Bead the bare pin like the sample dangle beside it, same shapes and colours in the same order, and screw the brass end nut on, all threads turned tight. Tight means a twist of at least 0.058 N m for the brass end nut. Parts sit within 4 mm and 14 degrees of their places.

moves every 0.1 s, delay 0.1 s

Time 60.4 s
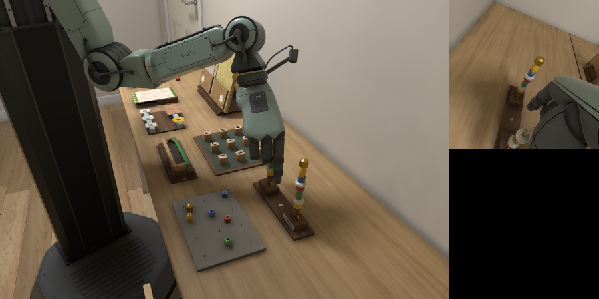C533 R523604410514596522508521403083t519487647i519625648m508553589r487548580e428566450

R487495499t500510501i500492501
R485494498t500511500i500491500
R484494498t500510500i500493499
R483496499499502499500t500511500
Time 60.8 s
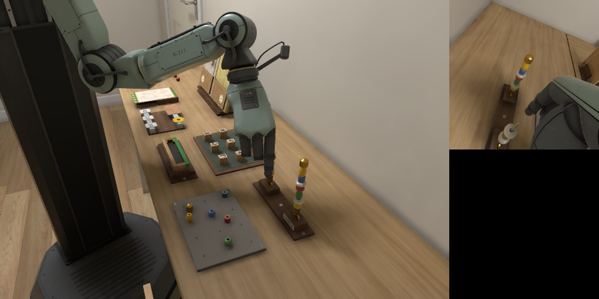C533 R517601410514596522508521403065t519499649i520612651m508553589r487548580e425567451

R483499500499504497500t500511500i500495499
R482503500498507495500t500512500i500493500
R481505500497510493500t500511500i500491500
R480508502496511492500t500510500i500490500
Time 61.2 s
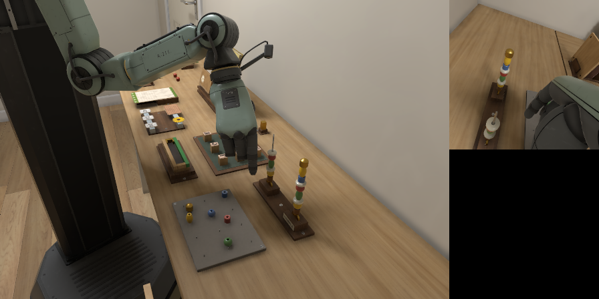C533 R510601409522596518501518402047t519512649i520605650m508553589r487548580e417570453

R480510502495512492500t500510500i500489500
R480510501495513492500t500509500i500489500
R480509502495512491500t500509500i500489500
R480510502494512492500t500509500i500489500
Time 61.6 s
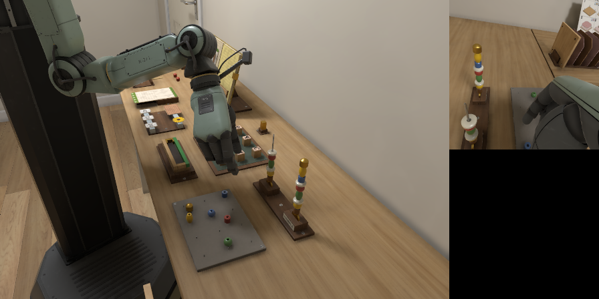C533 R502605409536593506485512402029t519524649i520591650m508553589r487548580e403572458

R481510502494512492500t500509500i501489500
R481510502494511492500t500502500i500495500
R481510502493511493500t501503499i501495499m500500499r500500499
R481510502493512493500t501500500i500498500m500500501r499500500
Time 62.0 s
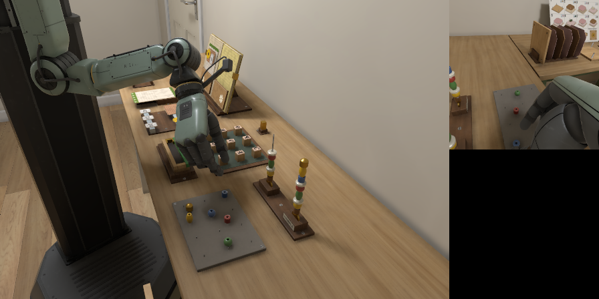C533 R493609410547587490469506405016t519531649i520581650m508553589r487548580e390573461

R482510502493511494500t500504500i500496500
R486508502495508495500m500500501
R491505501496506497500t500501500i500499500
R495503500t500504499i501495499m500500498r501500499
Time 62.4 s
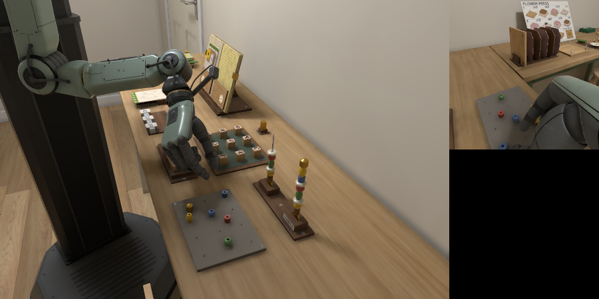C533 R487613410552581475456501410011t520535649i521577650m508553590r486548580e382573462

R499501500500501500500t500501500i500499500m499500500r501500500
Rt500502500i500497500m500500499
Rt500505499i500495499m500500497r500501497
R502501499t500500501i500501500m500500501r500500501
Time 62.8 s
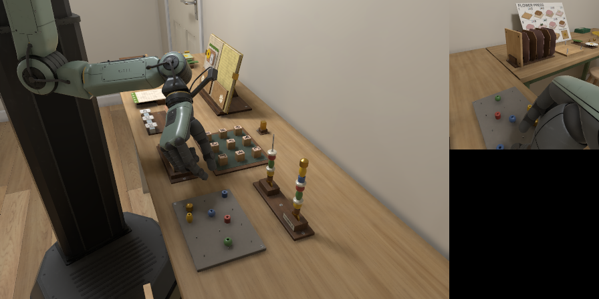C533 R486613410552581473454500411008t520536648i521575650m508553589r487548579e381573462

R509506496t500499500r500500501
R515511492m500500502
R518514491t500499500
R516515492
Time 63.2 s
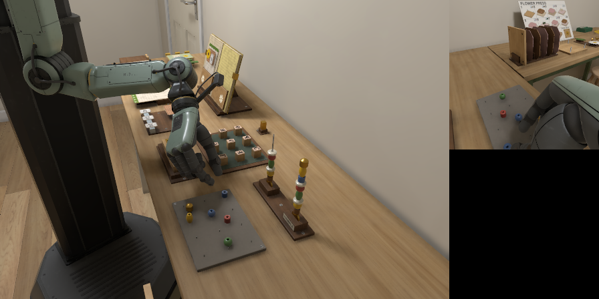C533 R491616407552581473454500411009t520536648i521576650m508553590r487548580e385573461

R511515494
R506515497
R503512499
R501509499
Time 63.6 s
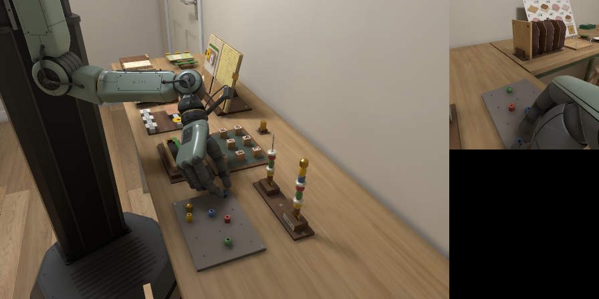C533 R495623405552581473454500411009t519536649i521576650m508553590r487548580e391573461

R500505500
hold
hold
Rt500501500
R499500500t500504500i500497500
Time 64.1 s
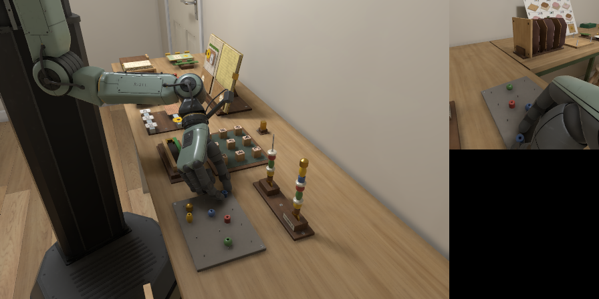C533 R495625405552581473454500411009t520536649i521576650m508553590r487548580e392573461

Rt500505500i500496500
hold
Rt499504500i500496500
Rt499502500i500496500
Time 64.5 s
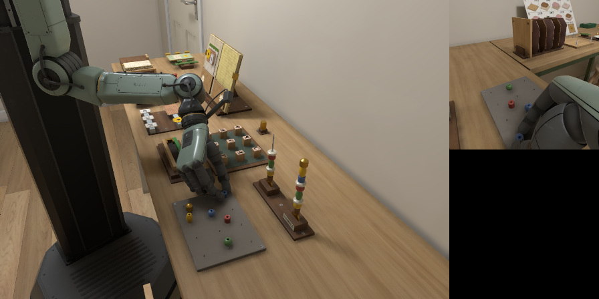C533 R495625405552581473454500411003t520540649i521572650m508553589r487548580e391573461

Rt500499500i501496500
Rt500504499i500497499r500500499
Rt501509497i501493497m500500496r500500497
R500500500i501496498r500500496
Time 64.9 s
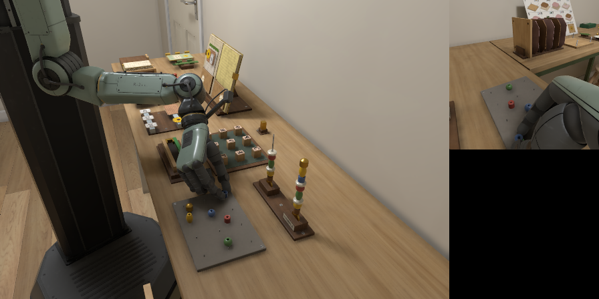C533 R495625405552581473454500411002t520540649i521570650m508553589r487548579e391573461

R500495500t501507498
R500489500t500506499i501495499m500500496r500500496
R500482500t500505499
R501476500500499500500m500500496r500500497
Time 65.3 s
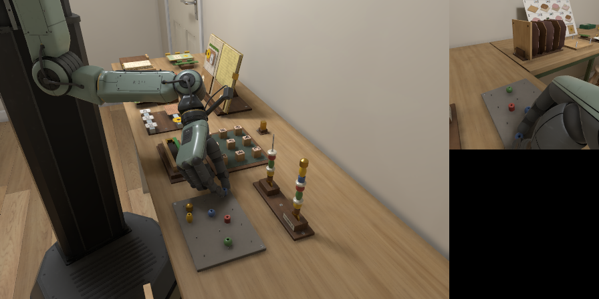C533 R495622405552581473454500411000t520543648i522571650m508553584r487549575e391573461

R505468501500494500500m500500496r500501497
R509464503500488500500
R511464504500485500500
R513467504500483499500m500500499r500501499
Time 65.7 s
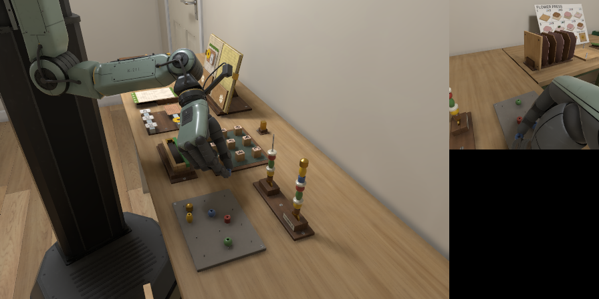C533 R498608406555581480465500406000t519543649i522571650m508553580r487549571e389573461

R514468505500482499500
R516467505500483500500t502507498i501493498m500500499r500501499
R520466504499485500500t502505498i501494498
R524467504499486499500
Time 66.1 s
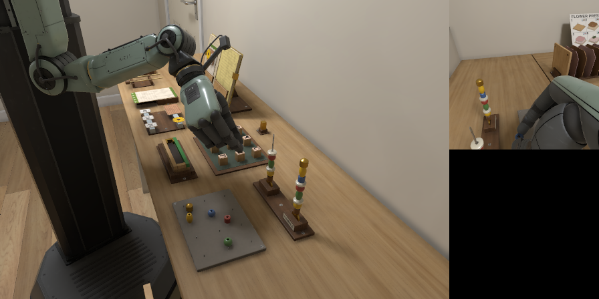C533 R504593409558581494490500400000t520543649i522571650m508553579r487551570e389573461

R523474502500491499500t501505499i500494498
R518483501501496500500t501506499
R510491501i500495499
hold
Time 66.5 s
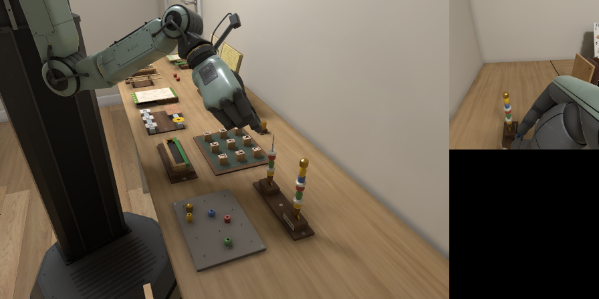C533 R513583410559581501502500400001t520542649i521570650m508553579r487551570e398573459

R500500500
Ri501494498
R501500500
R510500500
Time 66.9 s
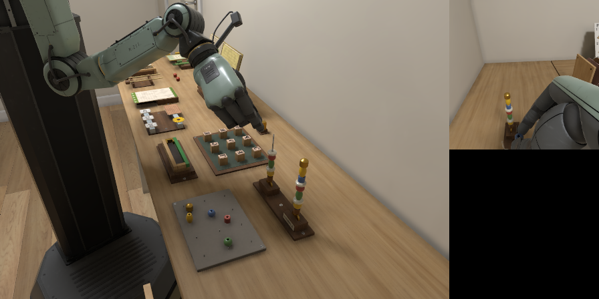C533 R514583410559581501502500400000t520543649i521571650m508553579r487551570e399573459

R519501500
R519504500
R514507500
R507508501
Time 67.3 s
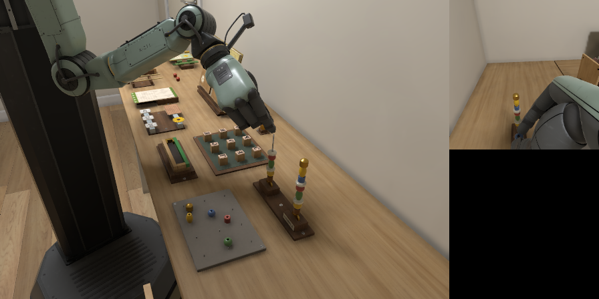C533 R521584410558581501502500400000t520542649i521571650m508553579r487551570e405572458

R501507501
R499506500
R500507500
R500513500
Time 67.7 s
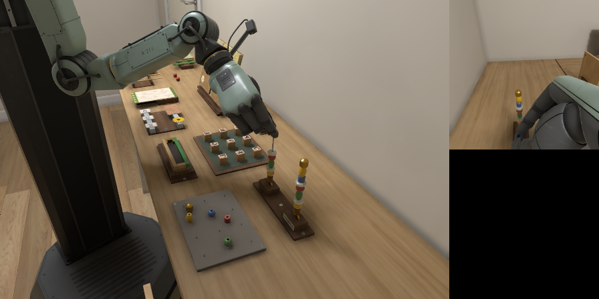C533 R522587411559581501502500400000t520542649i521571650m508553579r487551570e405572458

R500518500
R499520500
R499519500
R500511500
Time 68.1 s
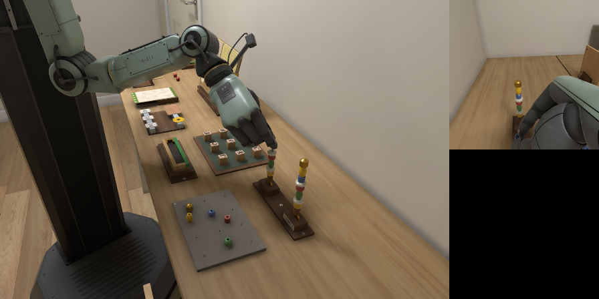C533 R521595411559581501502500400000t520542649i521571650m508553579r487551570e403573458

R500503500
hold
hold
Rt500504499i500496499
Rt500501500i500499500
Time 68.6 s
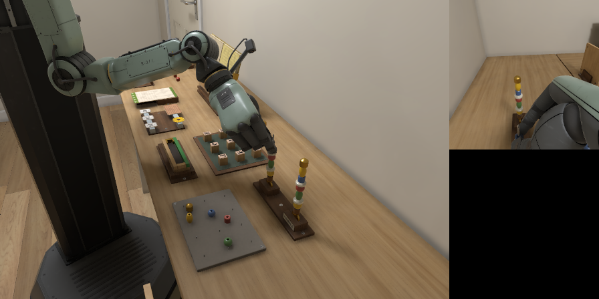C533 R521597411559581501502500400000t520542649i521571650m508553579r487551570e402573459

Rt500499500i500501500
hold
Rt500499500i500501500
Rt500499500i500501500
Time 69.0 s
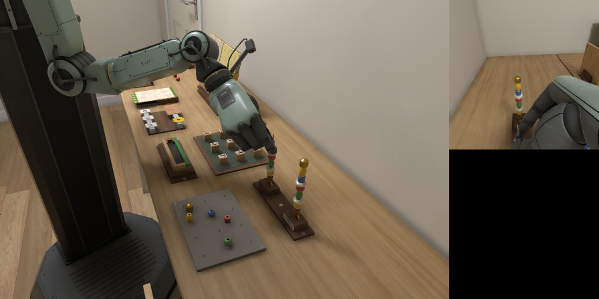C533 R521597411559581501502500400002t520541649i521572650m508553579r487551570e402573459

Rt500497500i499503500
Rt500495500i499505500m500500502r500499503
Ri499504500m500498505r500498506
Ri500502500m500497506r500499506
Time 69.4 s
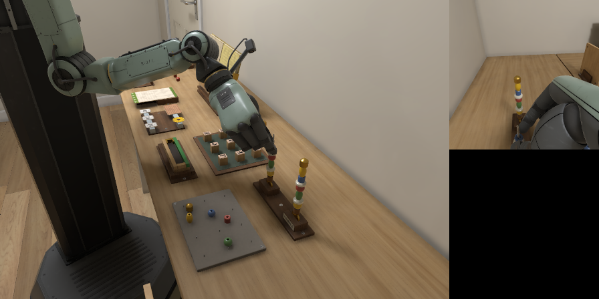C533 R521597411559581501502500400008t520537649i521576650m508553580r487550572e402573459

Rm500498505r500499506
Rm500500503
Rm500500503r500499503
hold
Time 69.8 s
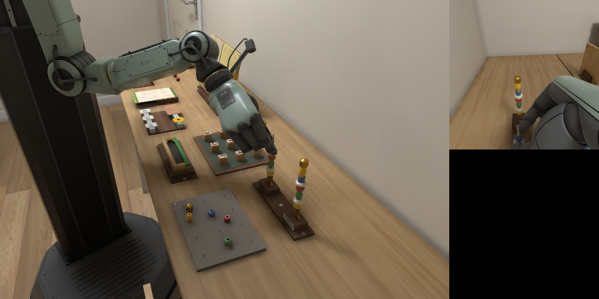C533 R521597411559581501502500400009t520536649i521577650m508551586r487548579e402573459

R498499500m500501502
R488495500m500501502
R476492498
R466495491500495500500m499501502
R462502483500491500500
